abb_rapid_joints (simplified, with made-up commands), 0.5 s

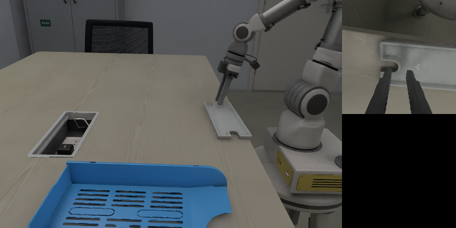R joints -11 -20 -43 143 -9 40 -29, 256 -149 35, 25 1 -97, -5 100 0, 26. Torso joints 36. Camera 441 834 401, -1 -92 -40, -100 0 3
MoveAbsJ [-10.9,-20.4,-43.2,143.1,-8.8,40.3,-28.8], v10, fine, tool0;
g_MoveTo 25.8;
Set_torso [35.9];

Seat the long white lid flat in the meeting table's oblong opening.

MoveAbsJ [-12.0,-18.5,-46.0,145.3,-7.8,36.0,-31.1], v40, fine, tool0;
